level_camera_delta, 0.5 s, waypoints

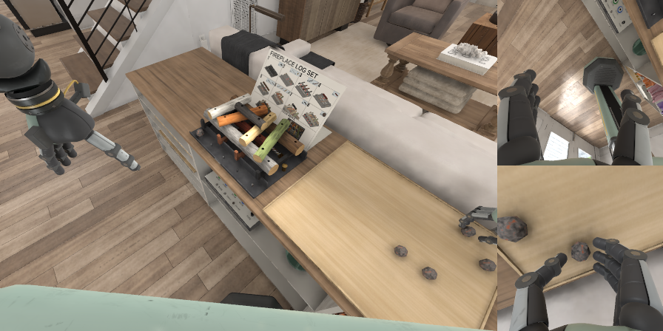R 745 686 256, -8 99 15, -43 -17 89, 40, tips 0 -30 145, 23 28 147, 0 28 146, -23 28 146. L -315 351 275, 0 100 0, 100 0 -8, 126, tips 0 76 145, 23 -74 147, 0 -74 147, -23 -74 147. Base. Camera 733, 0 80 61, 100 0 0

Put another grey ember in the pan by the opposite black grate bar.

R498513502500500499498t500500500i500498500m500498500r500499500 L500500500 B500500500
